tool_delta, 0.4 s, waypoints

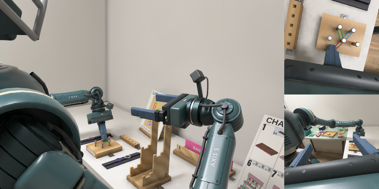R 24 190 631, -82 7 56, 56 -9 83, 110. L -161 486 1059, 25 91 -34, -79 -1 -61, 0. Base. Camera 530, 1 25 97, 100 -3 0

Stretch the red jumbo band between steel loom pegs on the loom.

R500500500 L498498499500500500500
